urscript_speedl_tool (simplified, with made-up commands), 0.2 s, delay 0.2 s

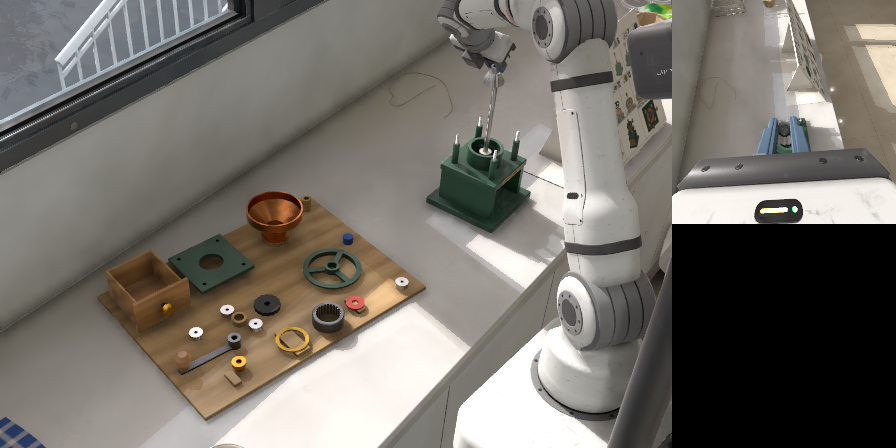R 332 881 1578, 44 74 51, 76 0 -65, 16. Base. Camera 1233, 1 64 77, 100 -2 0

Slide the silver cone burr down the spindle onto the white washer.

speedl(in_tool([0.012, -0.002, 0.021, 0.00, 0.00, 0.00]), a=5)
rq_move(254)
set_base([0.000, 0.000, 0.00])
